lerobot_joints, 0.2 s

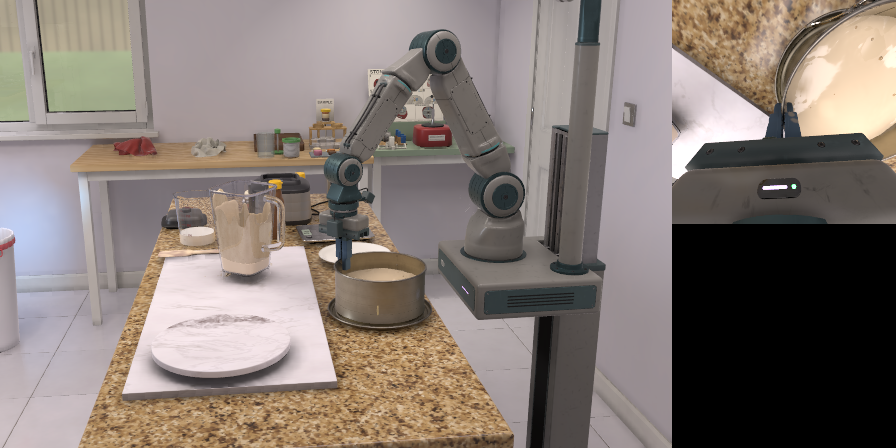R joints -2 21 16 121 -9 39 -21, 459 112 96, 0 0 -100, -71 70 0, 3. Torso joints 598. Base. Camera 698 1782 669, -13 -95 -27, -99 13 -1
{"j1.pos": -2.2, "j2.pos": 21.3, "j3.pos": 15.7, "j4.pos": 121.2, "j5.pos": -9.2, "j6.pos": 38.9, "j7.pos": -21.2, "grip.pos": 2, "t1.pos": 598.3, "forward.pos": 0.0, "left.pos": 0.0, "turn_left.pos": 0.0}

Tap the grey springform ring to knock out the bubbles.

{"j1.pos": -6.9, "j2.pos": 17.9, "j3.pos": 13.7, "j4.pos": 122.9, "j5.pos": -13.5, "j6.pos": 38.7, "j7.pos": -14.4, "grip.pos": 0, "t1.pos": 598.5, "forward.pos": 0.1, "left.pos": 0.0, "turn_left.pos": 0.0}
